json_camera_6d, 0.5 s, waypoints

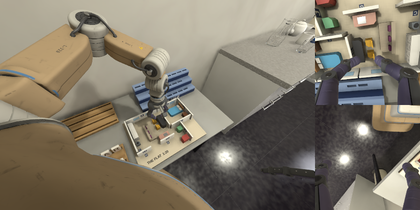R 391 225 304, 0 62 78, -88 -37 30, 126, tips 0 -74 146, 0 74 147. L 4 58 579, 3 60 80, -92 33 -21, 24, tips 0 21 146, 0 -20 147. Base. Head 29 52. Camera 658, 0 -62 -79
{"right": {"position": [0.391, 0.225, 0.304], "rotation": [-0.477, 0.690, -0.545, -0.879, -0.373, 0.297], "gripper": 0.126, "thumb": [0.000, -0.074, 0.146], "index": [0.000, 0.074, 0.147]}, "left": {"position": [0.004, 0.058, 0.579], "rotation": [0.390, 0.730, -0.561, -0.921, 0.327, -0.213], "gripper": 0.024, "thumb": [0.000, 0.021, 0.146], "index": [0.000, -0.020, 0.147]}, "base": [0.000, 0.000, 0.000], "head": [0.498, 0.902]}

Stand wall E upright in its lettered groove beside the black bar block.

{"right": {"position": [0.392, 0.224, 0.304], "rotation": [-0.477, 0.689, -0.545, -0.879, -0.373, 0.298], "gripper": 0.126, "thumb": [0.000, -0.074, 0.146], "index": [0.000, 0.074, 0.147]}, "left": {"position": [-0.019, 0.061, 0.548], "rotation": [0.330, 0.743, -0.582, -0.944, 0.259, -0.205], "gripper": 0.024, "thumb": [0.000, 0.021, 0.146], "index": [0.000, -0.020, 0.147]}, "base": [0.000, 0.000, 0.001], "head": [0.495, 0.903]}
